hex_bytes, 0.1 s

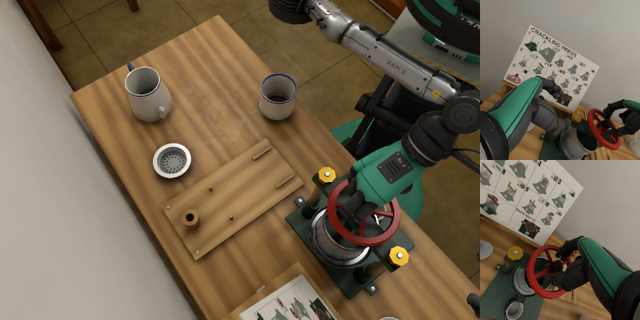R 206 620 200, 0 100 0, -87 0 -50, 39, tips 15 20 124, 24 74 125, 6 74 125, -10 40 65, -22 39 59. L 351 596 72, -81 42 40, 44 0 90, 53, tips 14 -13 125, 23 -80 126, 6 -81 126, -10 -40 66, -21 -39 60. Base. Camera 917, -3 91 42, 100 3 0

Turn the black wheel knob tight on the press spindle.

7F07F97B38008008006908007D680080082880080082C80080080080080080080080080080080080080073E800800800800800800800800800800800800800800800800800800
